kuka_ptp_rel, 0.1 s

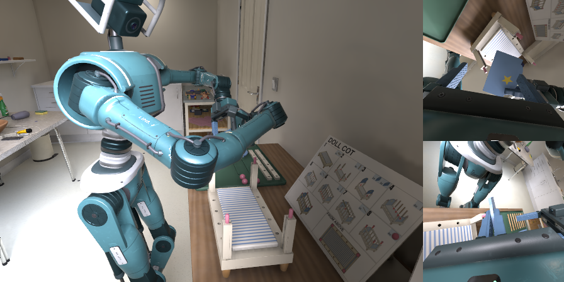R joints 66 30 -67 88 -53 99 -143, 355 -50 1073, -71 45 -54, -10 69 71, 5. L joints 81 55 -86 126 -86 55 -74, 374 73 1060, 7 -60 -80, 61 -61 51, 110. Torso joints 479. Base. Camera 360 -794 1352, -4 94 -35, 100 4 0

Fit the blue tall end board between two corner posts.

R: PTP_REL {A1 1.88, A2 2.50, A3 -0.58, A4 1.12, A5 -1.48, A6 1.34, A7 0.66}
R: GRIP(0.1)
L: PTP_REL {A1 -0.49, A2 2.12, A3 -0.61, A4 -0.35, A5 -0.81, A6 0.90, A7 1.11}
